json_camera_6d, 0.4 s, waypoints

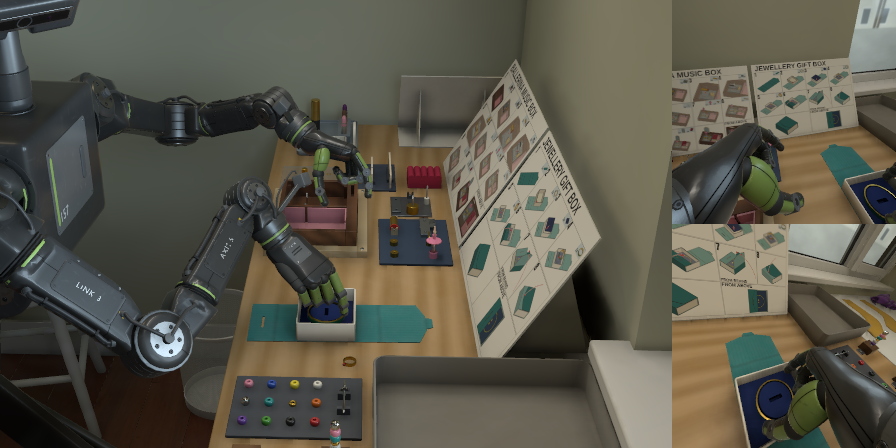R -18 128 1583, 23 72 65, 69 35 -63, 50, tips 15 2 124, 15 91 126, 6 43 73, -10 40 63, -21 39 58. L 19 -53 1713, 18 98 -13, -98 18 0, 44, tips 15 -6 124, 15 -88 125, 6 -43 74, -10 -40 66, -21 -39 59. Base. Camera 900, 0 -89 -46
{"right": {"position": [-0.018, 0.128, 1.583], "rotation": [0.685, -0.597, 0.418, 0.692, 0.352, -0.631], "gripper": 0.050, "thumb": [0.015, 0.002, 0.124], "index": [0.015, 0.091, 0.126], "middle": [0.006, 0.043, 0.073], "ring": [-0.010, 0.040, 0.063], "little": [-0.021, 0.039, 0.058]}, "left": {"position": [0.019, -0.053, 1.713], "rotation": [-0.019, -0.126, -0.992, -0.983, 0.183, -0.004], "gripper": 0.044, "thumb": [0.015, -0.006, 0.124], "index": [0.015, -0.088, 0.125], "middle": [0.006, -0.043, 0.074], "ring": [-0.010, -0.040, 0.066], "little": [-0.021, -0.039, 0.059]}, "base": [0.000, 0.000, 0.000]}

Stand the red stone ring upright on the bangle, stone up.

{"right": {"position": [-0.026, 0.122, 1.533], "rotation": [0.477, -0.671, 0.568, 0.876, 0.311, -0.369], "gripper": 0.050, "thumb": [0.015, 0.002, 0.124], "index": [0.015, 0.092, 0.126], "middle": [0.006, 0.043, 0.074], "ring": [-0.010, 0.040, 0.066], "little": [-0.021, 0.039, 0.060]}, "left": {"position": [0.019, -0.053, 1.713], "rotation": [-0.020, -0.126, -0.992, -0.983, 0.183, -0.004], "gripper": 0.045, "thumb": [0.015, -0.006, 0.124], "index": [0.015, -0.088, 0.125], "middle": [0.006, -0.043, 0.074], "ring": [-0.010, -0.040, 0.066], "little": [-0.021, -0.039, 0.059]}, "base": [0.000, 0.000, 0.000]}
